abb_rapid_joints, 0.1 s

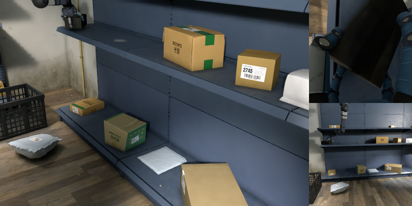R joints -26 21 78 -38 -50 97, 440 377 868, 38 63 -68, 86 -52 0, 114, tips 0 -53 154, 86 0 146, 0 78 148, -65 3 146. Torso joints 412. Base. Camera -466 -1973 1217, 53 76 -38, 82 -57 1
MoveAbsJ [-26.1,20.8,77.8,-38.2,-49.7,97.4], vmax, fine, tool0;
g_MoveTo 114.4;
Set_thumb [0.0,-52.8,154.3];
Set_index [85.9,0.2,146.3];
Set_middle [-0.2,77.6,147.8];
Set_ring [-65.3,3.0,146.2];
Set_torso [412.1];
Set_base [0.0,0.0,0.0];

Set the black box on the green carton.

MoveAbsJ [-29.5,13.7,89.1,-37.1,-52.8,100.3], vmax, fine, tool0;
g_MoveTo 99.5;
Set_thumb [0.0,-22.6,149.9];
Set_index [85.4,0.2,147.1];
Set_middle [1.4,49.3,151.6];
Set_ring [-53.9,-1.0,147.0];
Set_base [-0.1,0.0,0.0];
